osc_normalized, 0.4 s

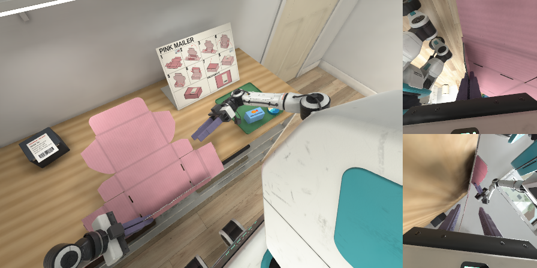R 490 -176 103, -8 98 -16, -66 7 75, 56. L 378 148 20, -4 -71 -71, 99 -10 4, 3. Base. Camera 189 92 744, 40 -38 -84, -65 -76 3

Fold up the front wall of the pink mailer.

[0.047, 0.105, -0.039, 0.013, 0.125, 0.000, 0.12, 0.003, 0.000, 0.000, 0.002, 0.005, 0.002, 1.00, 0.000, 0.000, 0.000]
